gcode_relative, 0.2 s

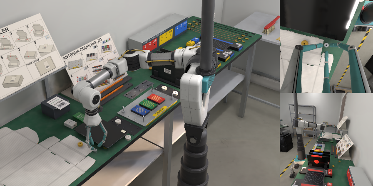R 467 199 35, 0 0 -100, -86 51 0, 27, tips 0 -20 199, 17 10 199, -17 10 199. Base. Camera -357 1533 1368, 33 -77 -55, -92 -39 0

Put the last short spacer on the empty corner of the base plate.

G91 G1 X-0.7 Y0.3 Z-14.3 A0.0 B0.0 C0.0 S27.3
